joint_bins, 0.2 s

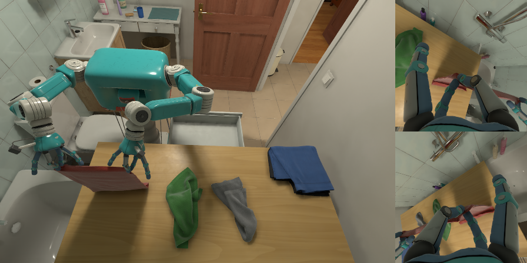R joints 93 36 -43 78 63 -92 -141, 618 -100 1226, 61 18 -77, -74 -21 -64, 1, tips 0 0 121, 75 0 122, 0 14 122, -75 0 122. L joints 102 51 -64 83 -99 77 40, 615 149 1227, 61 -19 -77, 74 -21 64, 0, tips 0 0 122, 77 0 122, 0 -13 120, -76 0 122. Torso joints 449. Base. Camera 883 376 1881, -57 2 -82, -3 100 4

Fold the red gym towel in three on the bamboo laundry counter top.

132 129 131 120 127 137 117 0 128 128 128 128 128 128 128 128 128 128 128 128 129 129 133 122 127 120 117 0 128 128 128 128 128 128 128 128 128 128 128 128 128 128 128 128
